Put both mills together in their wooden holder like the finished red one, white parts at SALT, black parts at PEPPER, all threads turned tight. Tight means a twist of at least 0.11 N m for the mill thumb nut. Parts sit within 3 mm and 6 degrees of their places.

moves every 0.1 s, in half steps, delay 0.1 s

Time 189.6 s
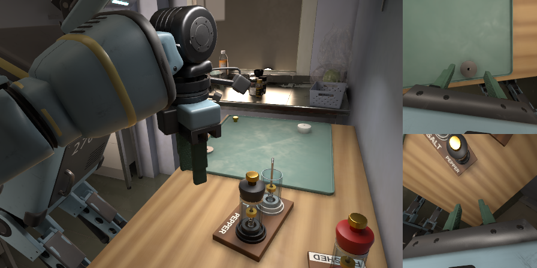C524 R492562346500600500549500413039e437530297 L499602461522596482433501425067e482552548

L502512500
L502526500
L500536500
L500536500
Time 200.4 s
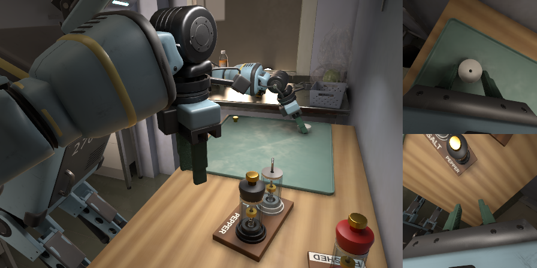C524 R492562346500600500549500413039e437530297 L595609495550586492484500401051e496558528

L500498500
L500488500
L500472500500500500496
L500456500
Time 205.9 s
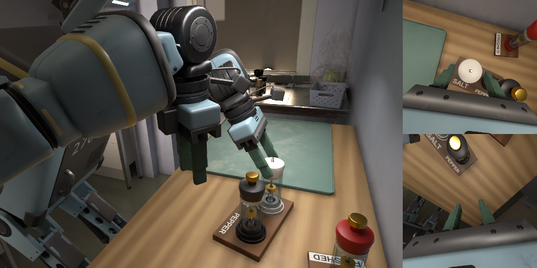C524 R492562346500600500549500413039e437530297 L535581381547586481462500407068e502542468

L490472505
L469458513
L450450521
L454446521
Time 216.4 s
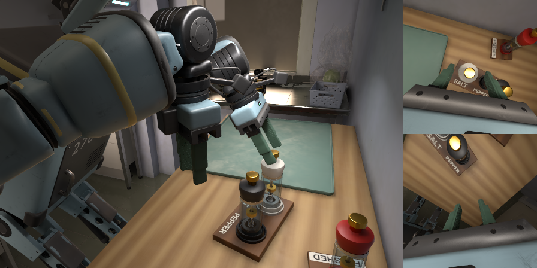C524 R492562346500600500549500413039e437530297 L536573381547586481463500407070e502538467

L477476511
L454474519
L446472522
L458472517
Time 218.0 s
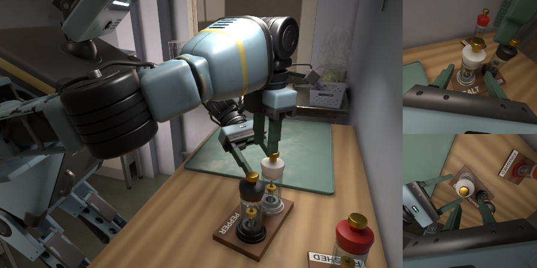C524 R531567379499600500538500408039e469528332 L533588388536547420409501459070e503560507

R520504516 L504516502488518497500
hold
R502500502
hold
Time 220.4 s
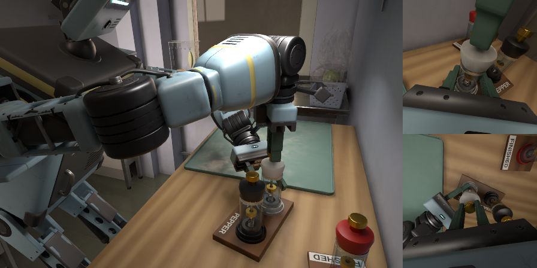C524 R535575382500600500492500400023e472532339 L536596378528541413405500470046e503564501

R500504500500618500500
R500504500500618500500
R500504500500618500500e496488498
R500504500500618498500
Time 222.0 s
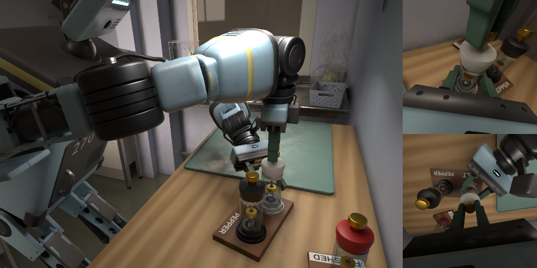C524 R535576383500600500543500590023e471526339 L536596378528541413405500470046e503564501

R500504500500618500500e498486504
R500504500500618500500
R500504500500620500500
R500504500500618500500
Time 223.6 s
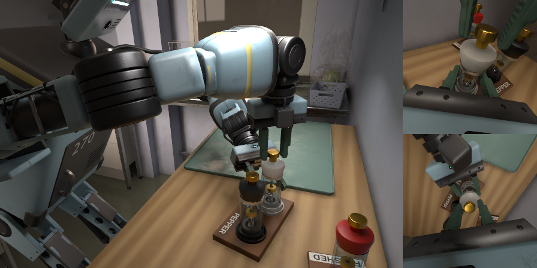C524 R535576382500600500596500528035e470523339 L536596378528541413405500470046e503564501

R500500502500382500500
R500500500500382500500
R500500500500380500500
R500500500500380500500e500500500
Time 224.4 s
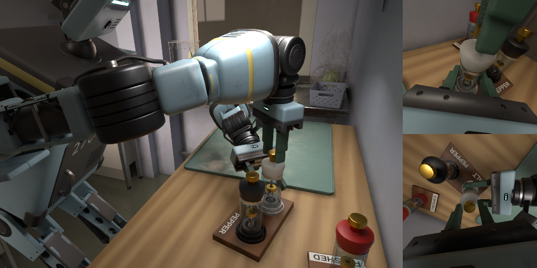C524 R535576382500600500454500589035e471527339 L536596378528541413405500470046e503564501

R500500500500380500500
R500500500500380500500
R500500500500382500500
R500500500500382500500
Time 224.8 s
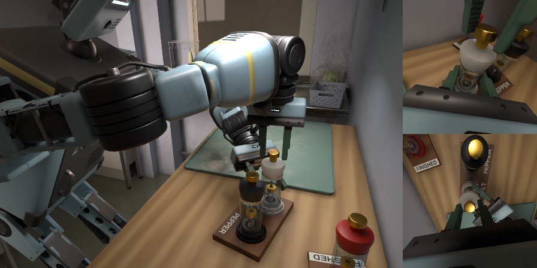C524 R535575382500600500402500521035e472529339 L536596378528541413405500470046e503564501

R500500500500380500500
R500500500500380500500
R500502500500382502500
R500502500498382500500
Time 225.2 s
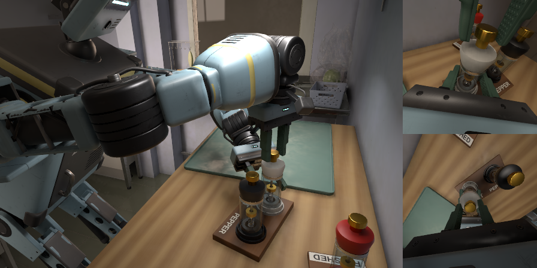C524 R535575382500600500422500438035e472531338 L536596378528541413405500470046e503564501

R500500500500382500500
R500498500500380500500e500500500
R500500500500380500500
R500500500500390500500
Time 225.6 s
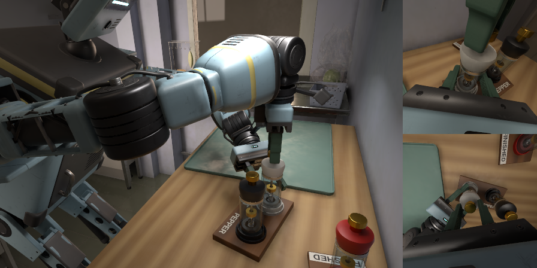C524 R535575382500600500499500400035e472532338 L536596378528541413405500470046e503564501

R500500500500430500500
hold
hold
hold
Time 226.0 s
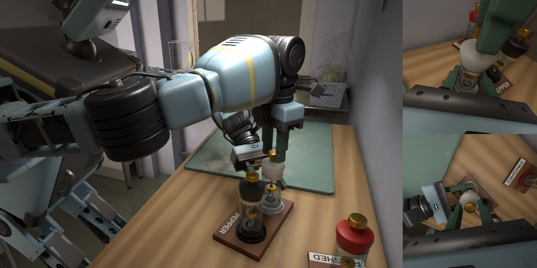C524 R535575383500600500540500408035e472533338 L536596378528541413405500470046e503564501

R500504500500548500481
R500504500500598500500
R500504500500618500500
R500502500500618500500e498490500
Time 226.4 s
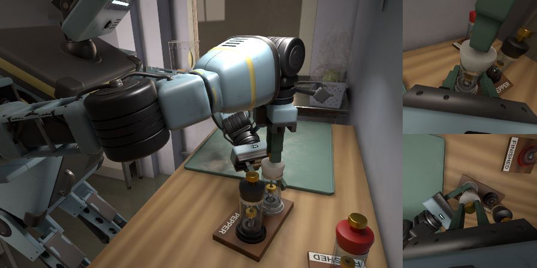C524 R535576382500600500495500400024e472533338 L536596378528541413405500470046e503564501

R500502500500618500500
R500502500500620500491
R500502500500620500500
R500502500500618500500
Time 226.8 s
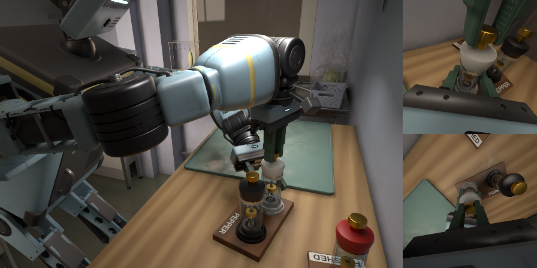C524 R535576382500600500420500441023e472531338 L536596378528541413405500470046e503563500

R500502500500618500500
R500502500500618500500e498488502
R500502500500618500500
R500502500500620500500
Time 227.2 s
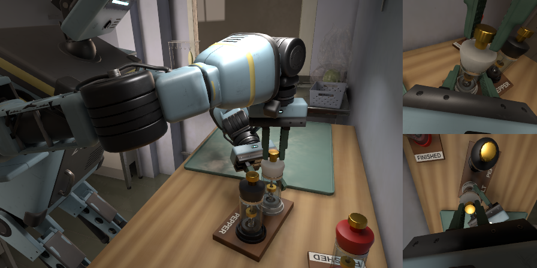C524 R535576382499600500403500524023e472530339 L536596378528540413405500470046e503564501

R500502500500620500500
R500502500500618500500
R500502500500618498500
R502502500500620498500
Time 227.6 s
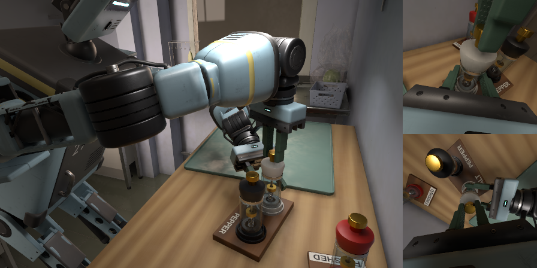C524 R535576382499600500456500590023e471528339 L536596378528541413405500470046e503564501

R502502500500620500500
R500502500500618500500
R500502500500618500500e498482504
R500502500500620500500
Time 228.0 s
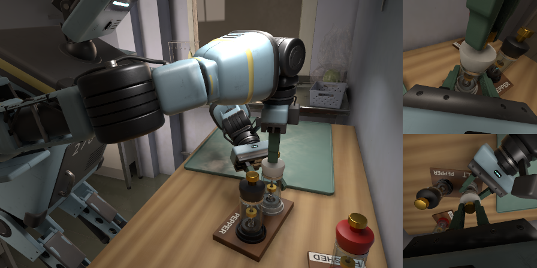C524 R535576382500600500542500591023e471527339 L536596378528541413405500470046e503564501

R500502500500620500500
R500502500500618500500
R500502500500618500500
R500502500500618500500
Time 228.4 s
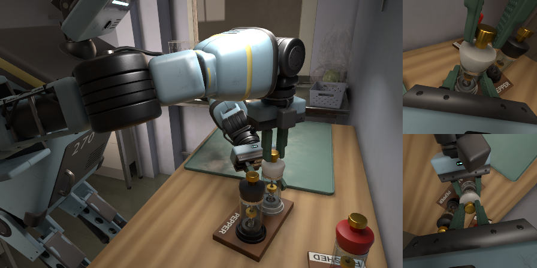C524 R535576382500600500597500526023e470524339 L536596378528541413405501470046e503564501

R500502500500618500500
R500502500500610500500
R500502500500570500500
R500502500500526500500
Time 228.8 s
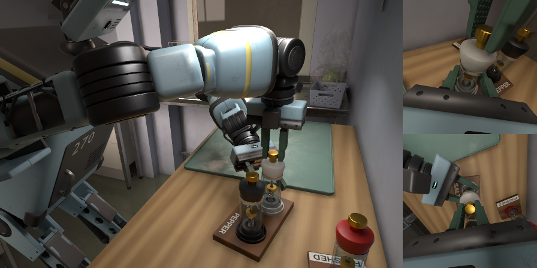C524 R535576382500600500585500447023e470522340 L536596378528541413405501470046e503564501

hold
hold
R500500500500450500512
R500498500500402500500
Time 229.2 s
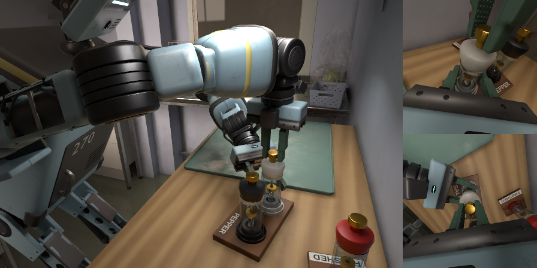C524 R535576382500600500584500446023e470522340 L536596378528541413405501470046e503564501

R500496500500382500500
R500498500500382500500
R500500500500382500500
R502500500500382500500e502504502
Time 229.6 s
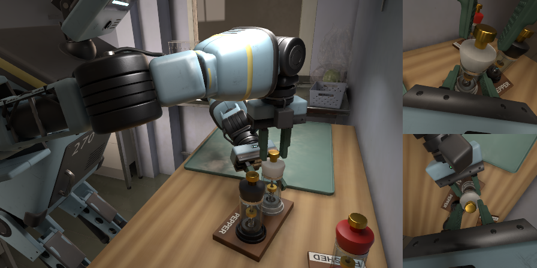C524 R535576382500600500596500529035e470524339 L536596378528541413405500470046e503564501

R500500500500380500500
R500500500500380500500
R500500500500382500500
R500500500500382500500
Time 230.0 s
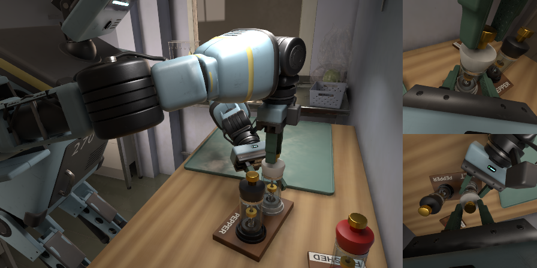C524 R535576382499600500539500592035e471526339 L536596378528541413405500470046e503564501

R500500500500382500500
R500500500500382500500
R500500500500380500500
R500500500500380500500
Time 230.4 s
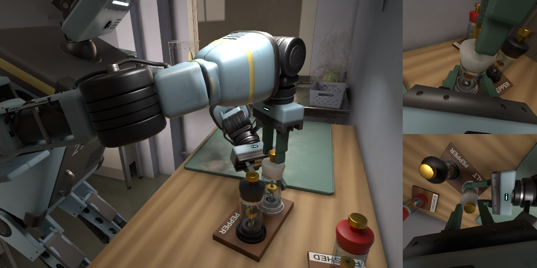C524 R535576382500600500454500589035e471528339 L536596378528541413405500470046e503564501

R500500500500382500500
R500500500500382500500
R500500500500382500500e500498500
R500500500500382500500
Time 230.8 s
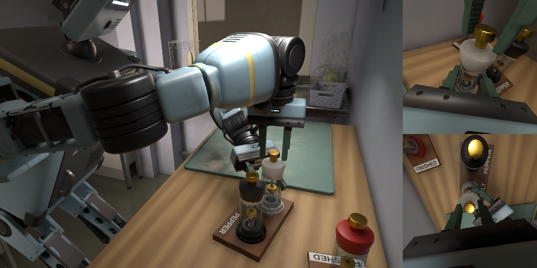C524 R535576382500600500402500521035e472530339 L536596378528541413405500470046e503564501

R500500500500380500500
R500502500500380502500
R500500500500382502500
R500498500500382500500
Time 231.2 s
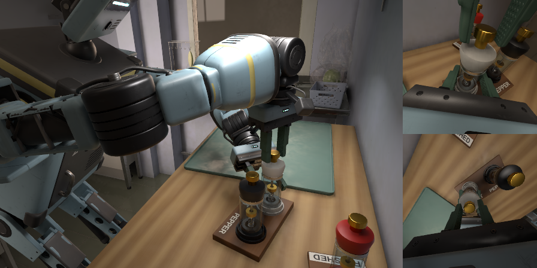C524 R535576382500600500422500438035e472531338 L536596378528541413405500470046e503564501

R500500500500382500500
R500500500500382500500
R500502500500380500500
R500500500500388500500
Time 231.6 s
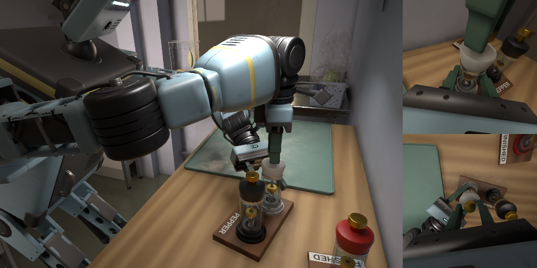C524 R535576382500600500498500400035e472533338 L536596378528541413405500470046e503564501

R500500500500430500500
hold
hold
R500500500500500500500
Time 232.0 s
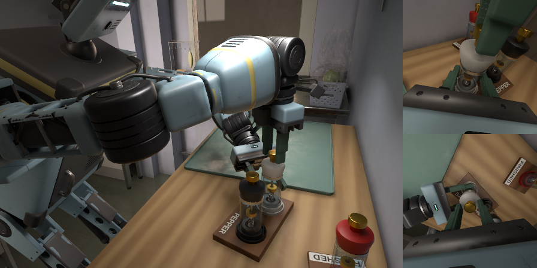C524 R535576382500600500539500408035e472533338 L536596378528541413405500470046e503564501

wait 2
R500502500500550500481
R500504500500598500500e500490502
R500504500500616500500
R500502500500618500500
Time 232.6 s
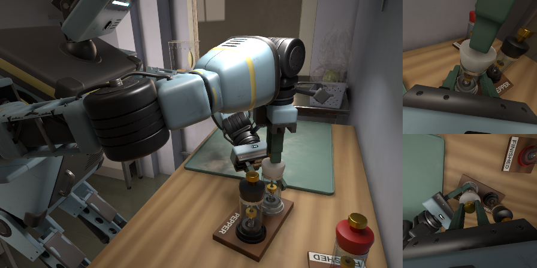C524 R535576382500600500495500400024e472533338 L536596378528541413405500470046e503564501

R500502500500620500500
R500502500500620500491
R500502500500618500500
R500502498500618500500
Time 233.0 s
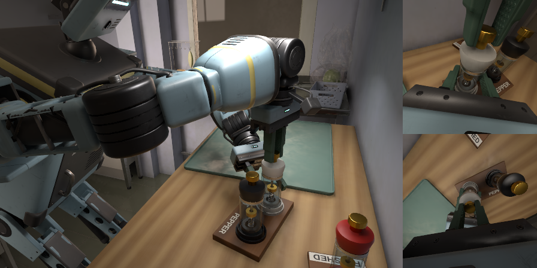C524 R535576383500600500419500441023e472532338 L536596378528541413405500470046e503564501

R500502498500618500500
R500502500500618500500
R500502500500620500500e498486502
R500502500500620500500
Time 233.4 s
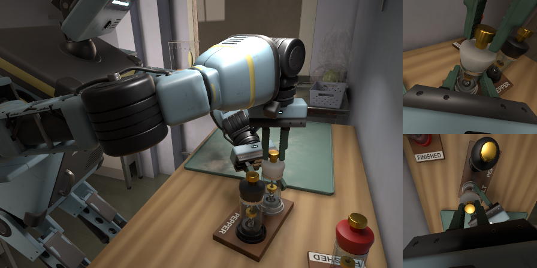C524 R535576382500600500403500524023e472531338 L536596378528541413405500470046e503564501

R500502500500618500500
R500502500500618500500
R500502500500620500500
R500502500500620500500
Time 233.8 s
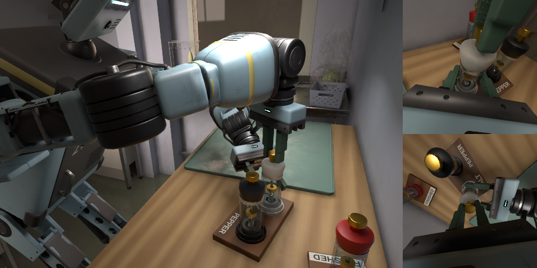C524 R535576382500600500457500590023e471529338 L536596378528541413405500470046e503564501

R500502500500618500500
R500502500500618500500
R500502500498618500500
R500502500498618500500e496484504
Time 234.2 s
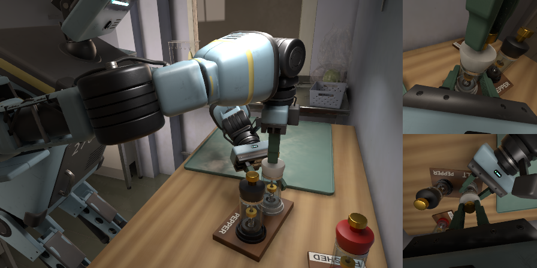C524 R535576382500600500542500591023e471527339 L536596378528541413405500470046e503564501

R500502500500620500500
R500502500500620500500
R500502500500618500500
R500502500500618500500
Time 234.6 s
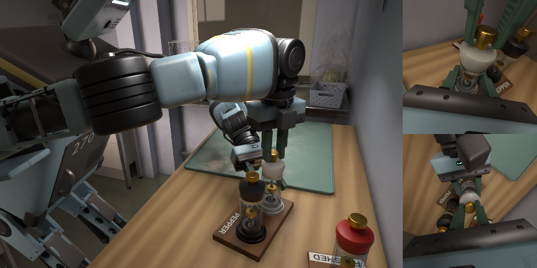C524 R535576382500600500597500525023e471525339 L536596378528541413405500470046e503564501

R500502502500618500500
R500502502500610500500
R500502500500570500500
R500502500500526500500
